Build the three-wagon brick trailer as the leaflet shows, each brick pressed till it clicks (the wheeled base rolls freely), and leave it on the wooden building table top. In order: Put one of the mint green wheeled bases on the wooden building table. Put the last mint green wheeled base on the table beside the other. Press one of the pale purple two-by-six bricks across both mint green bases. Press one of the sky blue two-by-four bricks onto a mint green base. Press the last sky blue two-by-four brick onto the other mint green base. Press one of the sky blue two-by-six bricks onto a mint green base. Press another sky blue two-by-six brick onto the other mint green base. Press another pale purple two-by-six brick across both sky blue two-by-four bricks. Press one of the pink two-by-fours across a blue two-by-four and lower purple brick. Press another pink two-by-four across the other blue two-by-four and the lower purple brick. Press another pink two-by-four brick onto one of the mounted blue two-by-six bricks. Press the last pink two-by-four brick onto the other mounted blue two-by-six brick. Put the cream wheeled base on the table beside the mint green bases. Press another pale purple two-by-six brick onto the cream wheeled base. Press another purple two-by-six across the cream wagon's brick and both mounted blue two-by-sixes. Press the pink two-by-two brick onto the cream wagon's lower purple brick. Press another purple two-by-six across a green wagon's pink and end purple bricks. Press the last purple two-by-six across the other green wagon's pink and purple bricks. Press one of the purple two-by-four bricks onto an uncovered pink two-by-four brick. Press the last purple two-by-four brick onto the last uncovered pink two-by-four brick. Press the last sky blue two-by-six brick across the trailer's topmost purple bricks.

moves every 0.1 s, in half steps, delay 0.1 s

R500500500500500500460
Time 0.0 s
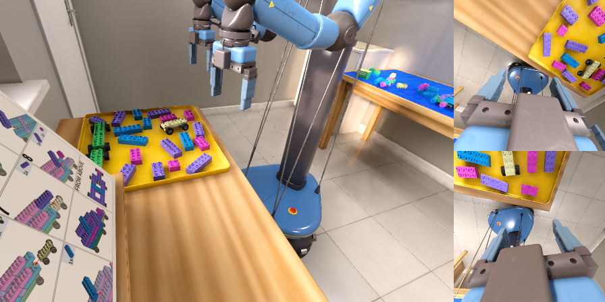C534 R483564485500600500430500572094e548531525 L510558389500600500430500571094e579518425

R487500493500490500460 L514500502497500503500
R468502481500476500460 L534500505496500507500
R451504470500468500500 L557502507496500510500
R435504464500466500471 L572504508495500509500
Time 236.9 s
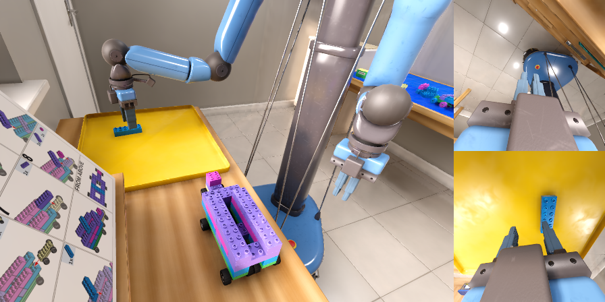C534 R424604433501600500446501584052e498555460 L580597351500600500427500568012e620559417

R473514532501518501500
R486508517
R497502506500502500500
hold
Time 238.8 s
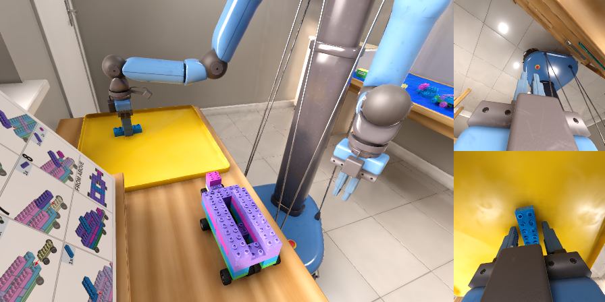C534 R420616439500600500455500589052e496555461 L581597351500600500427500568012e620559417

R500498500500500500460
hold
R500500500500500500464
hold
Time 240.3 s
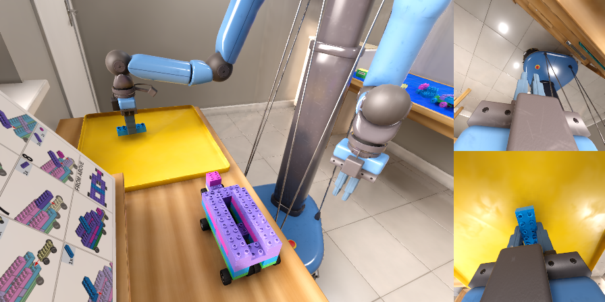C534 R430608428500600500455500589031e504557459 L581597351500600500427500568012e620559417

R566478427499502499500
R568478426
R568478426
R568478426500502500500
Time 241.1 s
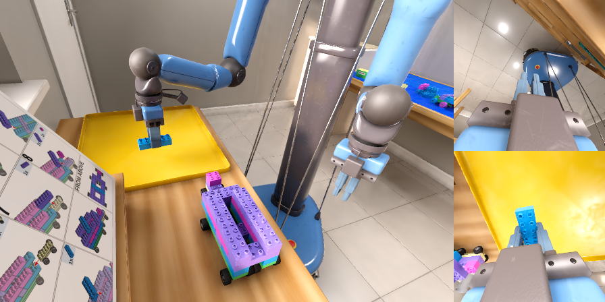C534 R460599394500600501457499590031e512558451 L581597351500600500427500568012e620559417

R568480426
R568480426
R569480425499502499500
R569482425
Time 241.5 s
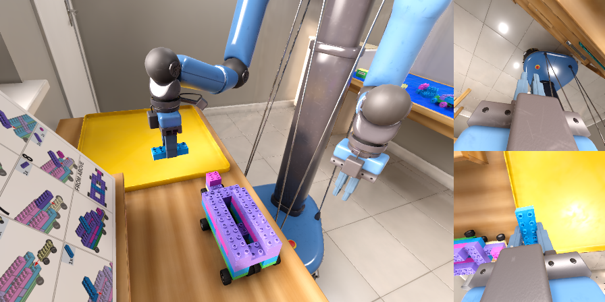C534 R477594376500600500459500591031e514556443 L581597351500600500427500568012e620559417

R566482425500502500500
R566482425
R568482426499502499500
R568484426
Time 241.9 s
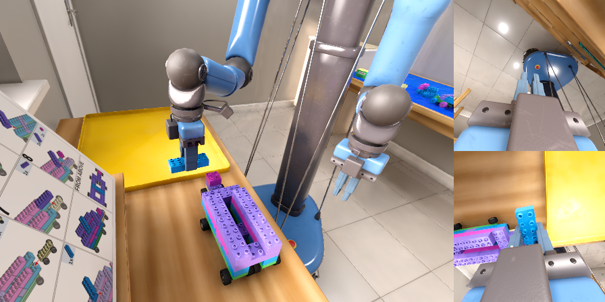C534 R491590361500600501460499592031e517552432 L580597351500600500427500568012e620559417

R568484426
R568486426
R565488429
R556490437499502499500
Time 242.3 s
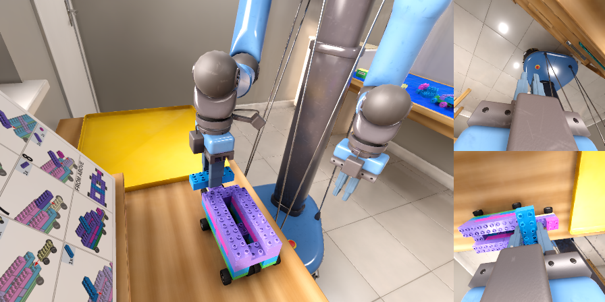C534 R506587344500600501460499592031e521545419 L581597351500600500427500568012e620559417

R547492448
R537496461
R527500471
R514502483
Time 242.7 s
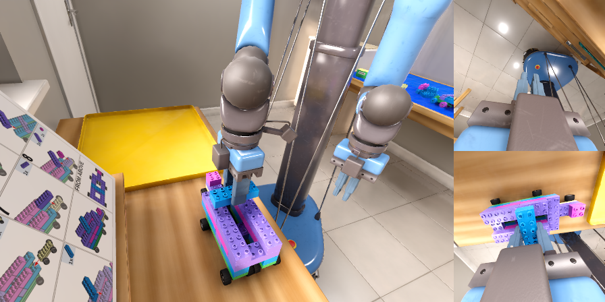C534 R516587333501600500461500592031e524539411 L581597351500600500427500568012e620559417

hold
hold
hold
hold
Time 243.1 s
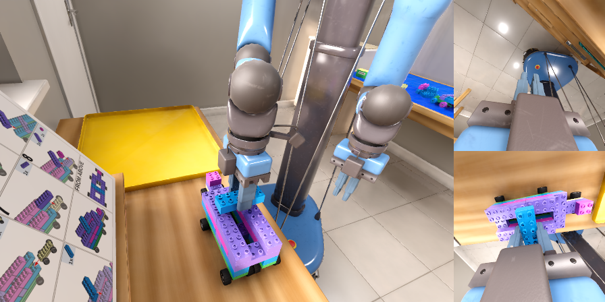C534 R517587332501600500461500592031e524539411 L581597351500600500427500568012e620559417

hold
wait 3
R500518500
R501534499
R503530500
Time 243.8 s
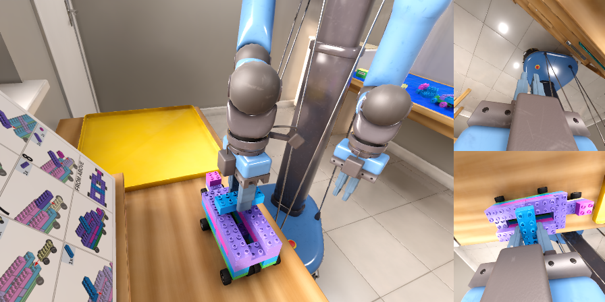C534 R517590332501600500461500592031e524539411 L581597351500600500427500568012e620559417

R500518500499500501500
R497512500
R499508501
R500512503
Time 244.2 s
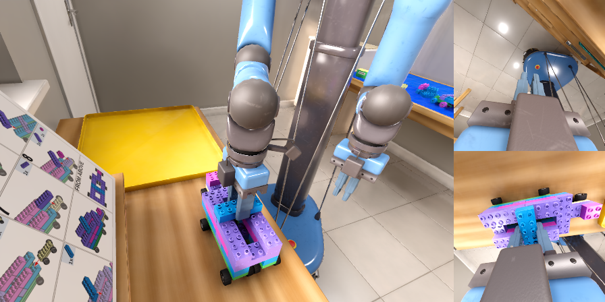C534 R517593332500600500461500592031e524539411 L581597351500600500427500568012e620559417

R500520506503500500500
R500530508
R501536510504500499500
R501532510
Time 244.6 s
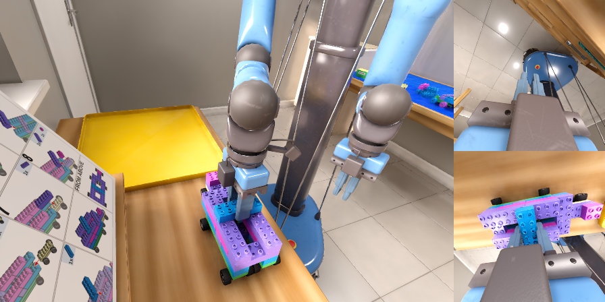C534 R517594332500600500461500592031e524539411 L581597351500600500427500568012e620558417

hold
hold
hold
hold
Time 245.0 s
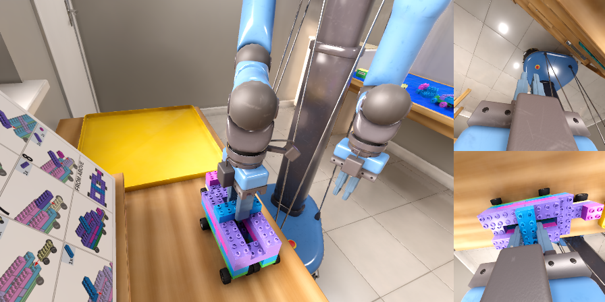C534 R517594332500600500461500592031e524539412 L581597351500600500427500568012e620558417

R501530507
R503516503
R501502499501500499510
R501498499
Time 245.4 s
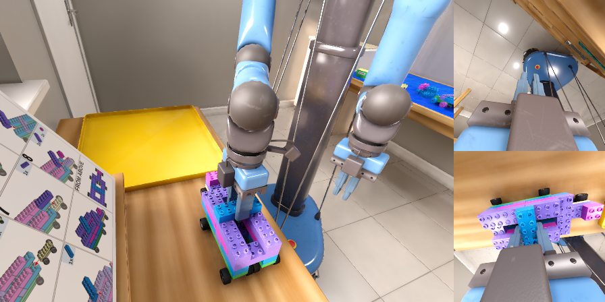C534 R517594332500600500461500592031e524540412 L581597351500600500427500568012e620559417

R501498499
hold
R500494500
R500478500
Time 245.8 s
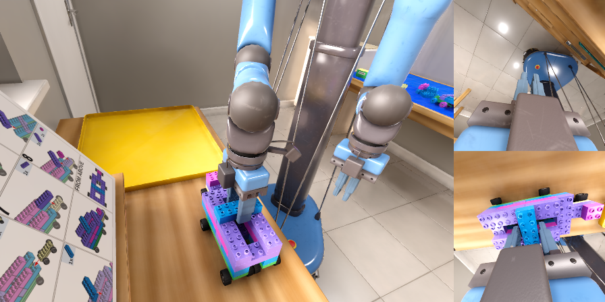C534 R517594332500600500461500592041e524539411 L581597351500600500427500568012e620559417

R499460504499500501500
R488456522493500501500
R479460548490500501500
R471466567489500503500
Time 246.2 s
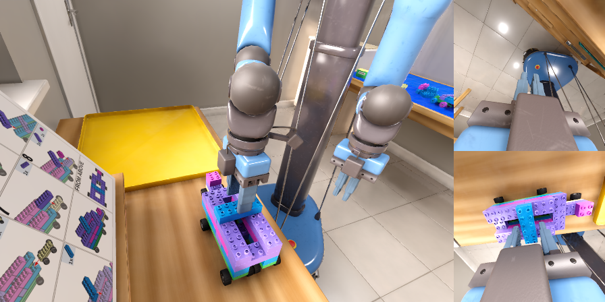C534 R515585337499600495461504592041e523544417 L581597351500600500427500568012e620559417

R466470574487500504500
R468478567489500503500
R472484555489500503500
R480492542489500503500
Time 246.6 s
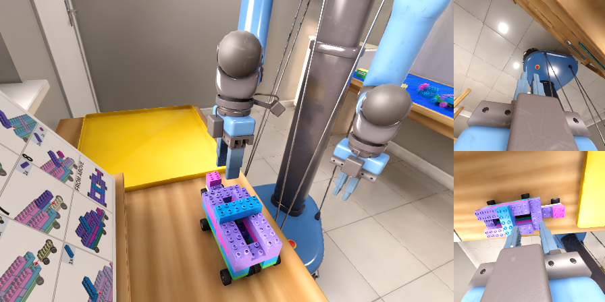C534 R508579351497599485461513591041e522553432 L580597351500600500427500568012e620559417

R485498531489500503500
R493500518493500501500
hold
hold
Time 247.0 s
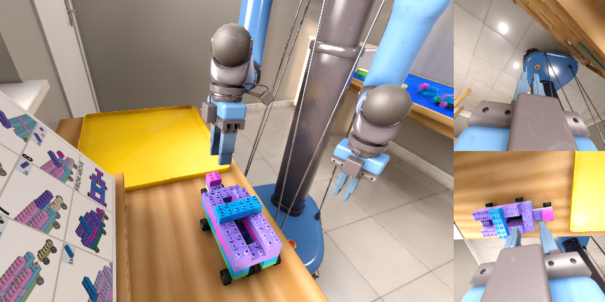C534 R506579356496598479461517590041e523555438 L581597351500600500427500568012e620559417

hold
hold
hold
hold
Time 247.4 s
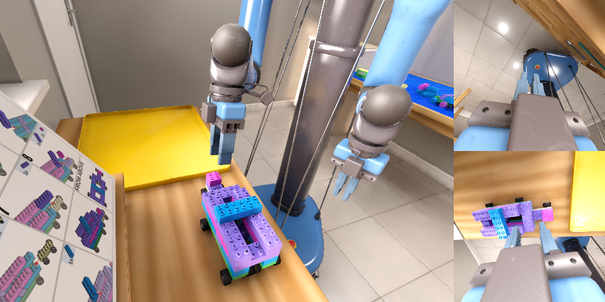C534 R506579356496598480461517590041e523555438 L581597351500600500427500568012e620559417

hold
hold
hold
hold
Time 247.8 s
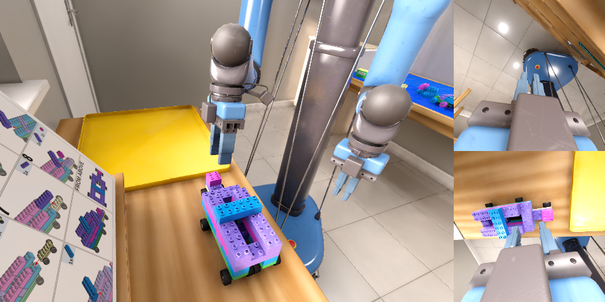C534 R506579356496598480461517590041e523555438 L581597351500600500427500568012e620559417

hold
hold
hold
hold
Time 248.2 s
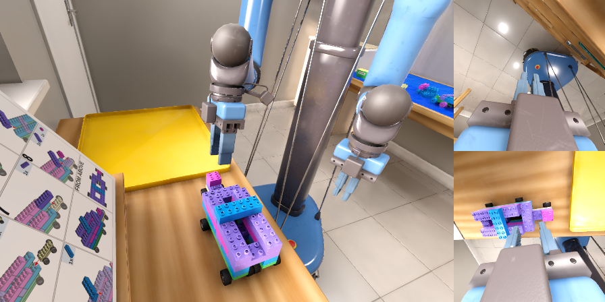C534 R506579356496598480461517590041e523555438 L581597351500600500427500568012e620559417

done
